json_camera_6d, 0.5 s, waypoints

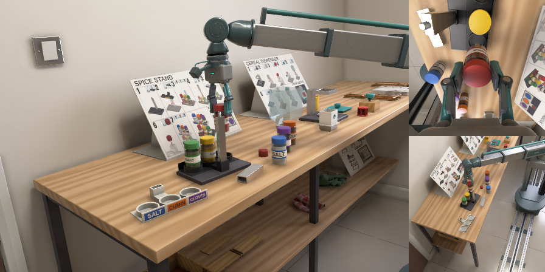R 49 -82 1069, 7 96 27, -73 -13 67, 44. Base. Camera 391, -7 -96 -27
{"arm": {"position": [0.049, -0.082, 1.069], "rotation": [-0.683, 0.245, -0.688, -0.727, -0.132, 0.674], "gripper": 0.044}, "base": [0.000, 0.000, 0.000]}

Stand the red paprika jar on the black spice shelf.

{"arm": {"position": [0.054, -0.012, 1.089], "rotation": [-0.683, 0.241, -0.689, -0.727, -0.137, 0.673], "gripper": 0.034}, "base": [0.000, 0.000, 0.000]}
